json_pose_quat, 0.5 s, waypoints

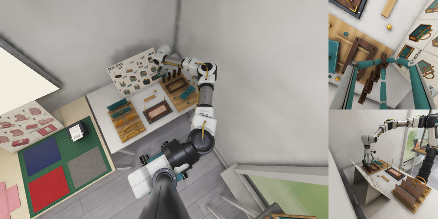R 651 -392 104, 0 0 -100, 100 0 0, 16, tips 0 -11 199, 14 8 200, -14 8 200. Base. Camera 28 -38 1155, 31 -18 -93, -50 -87 0
{"arm": {"position": [0.651, -0.392, 0.104], "rotation": [0.000, -0.707, -0.707, -0.002], "gripper": 0.016, "thumb": [0.000, -0.011, 0.199], "index": [0.014, 0.008, 0.200], "middle": [-0.014, 0.008, 0.200]}, "base": [0.000, 0.000, 0.000]}

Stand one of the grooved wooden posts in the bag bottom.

{"arm": {"position": [0.635, -0.383, 0.213], "gripper": 0.001, "thumb": [0.000, -0.007, 0.198], "index": [0.004, 0.005, 0.197], "middle": [-0.004, 0.004, 0.196]}}
